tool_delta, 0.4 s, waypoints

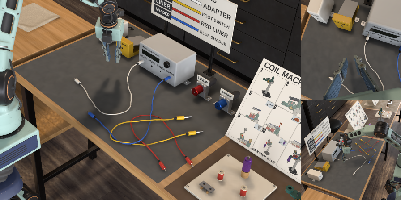R -98 1078 1627, 6 97 25, 98 -1 -20, 26. Base. Camera 1175, 3 62 78, 100 -5 0

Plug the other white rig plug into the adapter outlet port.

R458438492517500440500 B500500500
